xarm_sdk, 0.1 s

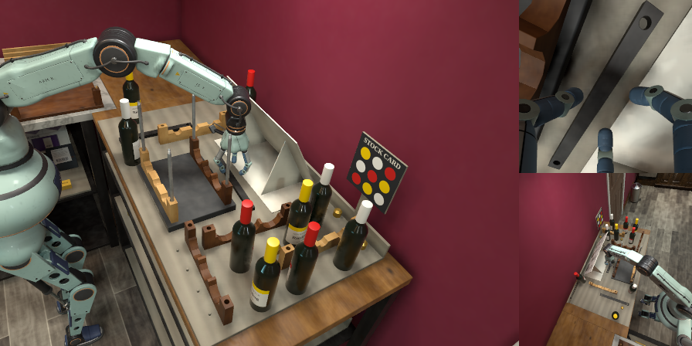R 608 -247 59, 0 0 -100, 100 -6 0, 55, tips 0 -35 147, 32 19 146, -30 17 147. Base. Camera 112 -1079 868, 45 61 -65, 85 -51 11
arm.set_servo_cartesian([607.9, -246.7, 58.9, 179.8, -0.2, 86.7])
arm.set_gripper_position(332)
arm.move_thumb(0.0, -35.2, 146.9)
arm.move_index(32.0, 18.7, 146.5)
arm.move_middle(-30.3, 17.3, 147.0)
base.move(0.0, 0.0, 0.0)

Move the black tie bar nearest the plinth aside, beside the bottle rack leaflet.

arm.set_servo_cartesian([608.4, -245.7, 39.1, 179.7, -0.1, 86.7])
arm.set_gripper_position(272)
arm.move_thumb(0.0, -29.3, 146.9)
arm.move_index(28.0, 15.7, 146.5)
arm.move_middle(-25.3, 14.3, 147.0)
